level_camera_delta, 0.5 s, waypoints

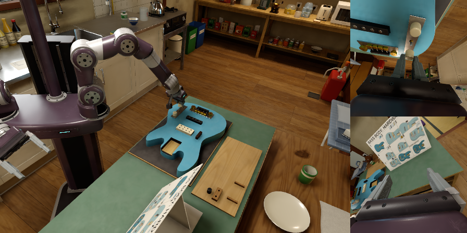R -417 595 487, 79 49 -37, -57 37 -73, 94. L 74 709 1044, 30 82 49, -85 0 52, 21. Base. Camera 1684, 4 61 79, 100 -6 0

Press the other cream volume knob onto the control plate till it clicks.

R500500500500500500500 L498513501501497500479 B500500500
